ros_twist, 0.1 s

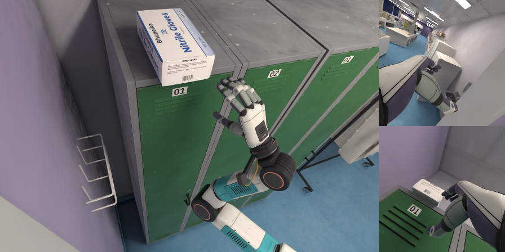R 436 -371 1762, 91 -41 -8, 11 5 99, 87, tips 15 -4 122, 21 98 121, 4 99 123, -12 99 120, -28 98 100. L 396 254 1729, 82 -46 -33, -53 -84 -14, 93, tips 15 10 122, 21 -103 119, 4 -105 123, -13 -106 119, -28 -102 98. Camera 395 29 2143, 16 -61 -78, -91 -39 12

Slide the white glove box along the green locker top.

right_twist: {linear: {x: 0.014, y: 0.011, z: 0.003}, angular: {x: 0.44, y: 0.30, z: 0.32}}
right_gripper: {position: 0.088}
right_thumb: {thumb_x: 0.000, thumb_y: 0.000, thumb_z: 0.000}
right_index: {index_x: 0.000, index_y: 0.000, index_z: 0.000}
right_middle: {middle_x: 0.000, middle_y: 0.000, middle_z: 0.000}
right_ring: {ring_x: 0.000, ring_y: 0.000, ring_z: 0.000}
right_little: {little_x: 0.000, little_y: 0.000, little_z: 0.000}
left_twist: {linear: {x: 0.000, y: 0.000, z: 0.000}, angular: {x: 0.00, y: 0.00, z: 0.00}}
left_gripper: {position: 0.093}
left_thumb: {thumb_x: 0.000, thumb_y: 0.000, thumb_z: 0.000}
left_index: {index_x: 0.000, index_y: 0.000, index_z: 0.000}
left_middle: {middle_x: 0.000, middle_y: 0.000, middle_z: 0.000}
left_ring: {ring_x: 0.000, ring_y: 0.000, ring_z: 0.000}
left_little: {little_x: 0.000, little_y: 0.000, little_z: 0.000}
